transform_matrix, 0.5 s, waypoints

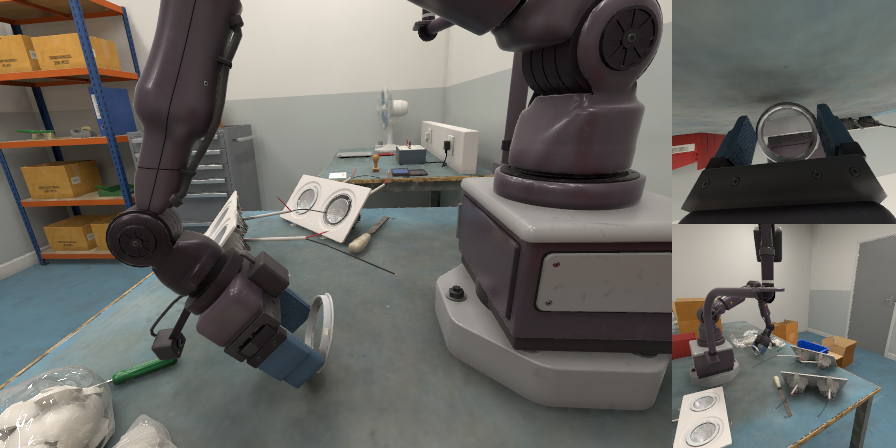R 281 80 44, -64 -19 -75, 28 -96 0, 74. Camera 201 362 272, 11 -94 -33, -99 -10 -5
matrix: 0.718 0.282 -0.637 0.281 0.211 -0.959 -0.186 0.080 -0.663 -0.001 -0.748 0.044; gripper: 0.074

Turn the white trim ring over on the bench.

matrix: 0.467 0.282 -0.838 0.272 0.138 -0.959 -0.246 0.078 -0.873 0.000 -0.487 0.029; gripper: 0.072
